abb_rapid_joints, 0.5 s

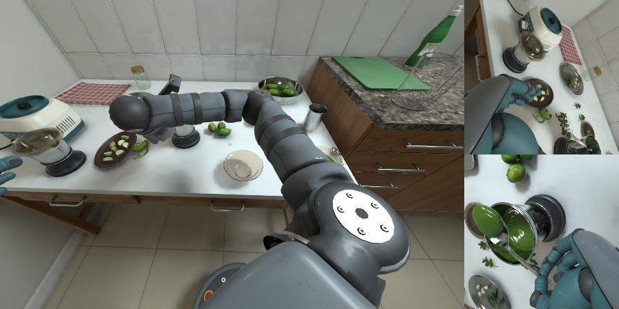R joints 89 32 -80 103 -135 101 55, 570 -155 923, 97 -10 -20, -23 -38 -90, 0, tips 19 40 105, 19 52 106, 6 45 63, -10 43 56, -22 42 51. L joints 52 53 -17 137 -118 79 -48, 441 100 1033, 40 -89 -23, -81 -46 36, 96, tips 15 12 123, 21 -106 124, 4 -106 125, -13 -107 122, -28 -104 102. Torso joints 573. Camera 112 -53 1211, 48 -45 -76, -68 -73 0
T_ROB_R: MoveAbsJ [88.6,32.5,-80.2,103.2,-135.4,100.9,54.7], vmax, fine, tool0;
T_ROB_R: g_MoveTo 0.0;
T_ROB_R: Set_thumb [18.8,40.1,105.2];
T_ROB_R: Set_index [19.3,51.8,106.1];
T_ROB_R: Set_middle [6.5,44.7,62.7];
T_ROB_R: Set_ring [-10.2,42.7,55.9];
T_ROB_R: Set_little [-21.9,41.5,51.0];
T_ROB_L: MoveAbsJ [51.9,53.3,-17.4,137.0,-118.2,79.2,-47.6], vmax, fine, tool0;
T_ROB_L: g_MoveTo 96.0;
T_ROB_L: Set_thumb [15.0,12.0,123.1];
T_ROB_L: Set_index [21.1,-105.6,124.2];
T_ROB_L: Set_middle [3.9,-106.2,125.3];
T_ROB_L: Set_ring [-12.6,-106.9,121.5];
T_ROB_L: Set_little [-28.2,-104.4,102.2];
Set_torso [573.0];

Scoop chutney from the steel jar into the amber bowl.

T_ROB_R: MoveAbsJ [97.9,33.3,-92.1,114.6,-123.7,111.9,81.9], vmax, fine, tool0;
T_ROB_R: Set_thumb [20.4,54.0,96.5];
T_ROB_R: Set_index [22.3,39.0,98.1];
T_ROB_R: Set_middle [6.5,44.6,62.6];
T_ROB_R: Set_ring [-10.6,42.1,56.2];
T_ROB_R: Set_little [-21.2,40.7,51.7];
T_ROB_L: MoveAbsJ [51.8,53.3,-17.5,137.0,-118.3,79.1,-47.6], vmax, fine, tool0;
